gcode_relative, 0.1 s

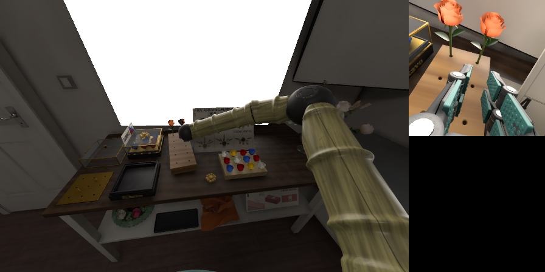R 866 264 908, 76 33 -56, 39 -92 -2, 26. Base. Camera 138 14 1395, 82 13 -55, 16 -99 0

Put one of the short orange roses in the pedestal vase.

G91 G1 X12.1 Y5.8 Z-4.2 A-0.1 B-0.1 C-0.2 S26.0
